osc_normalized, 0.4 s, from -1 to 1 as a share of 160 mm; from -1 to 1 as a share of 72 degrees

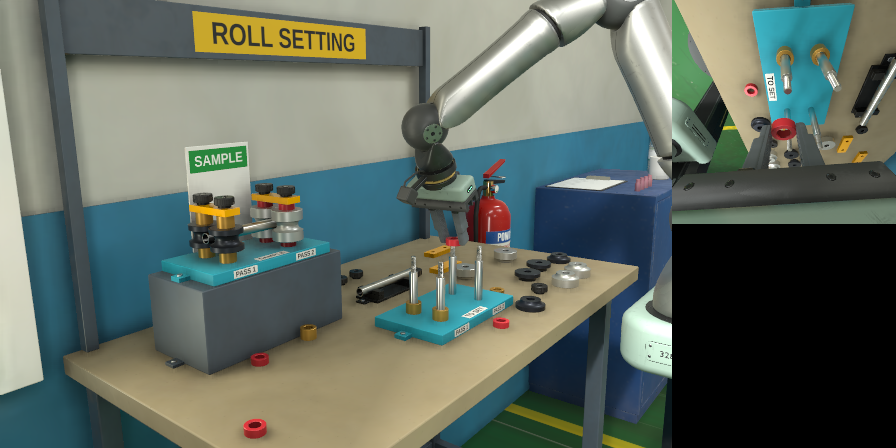R 206 -372 1023, -42 -1 -91, 3 -100 -1, 29. Base. Camera 1135 193 1272, -72 -66 -20, -67 74 -3

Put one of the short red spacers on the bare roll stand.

[-0.553, -0.045, -0.020, 0.002, 0.000, -0.019, 0.99, 0.000, 0.000, 0.000]
